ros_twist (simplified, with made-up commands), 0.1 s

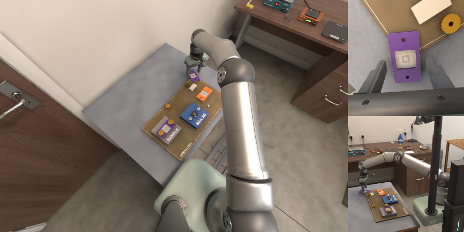R 543 494 42, 0 0 -100, -89 45 0, 62. Base. Camera -19 189 722, 35 28 -90, 63 -78 0

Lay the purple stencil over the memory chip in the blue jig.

twist: {linear: {x: -0.002, y: -0.003, z: -0.061}, angular: {x: 0.00, y: 0.00, z: 0.00}}
gripper: {position: 0.062}
cmd_vel: {linear: {x: 0.000, y: 0.000}, angular: {z: 0.00}}
